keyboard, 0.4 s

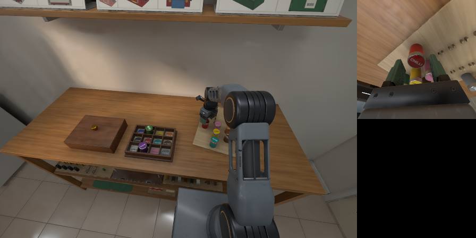R 171 607 537, 0 100 0, 73 0 68, 57. Base. Camera 1569, 0 75 66, 100 0 0

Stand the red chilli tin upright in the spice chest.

> f18 w1 x40
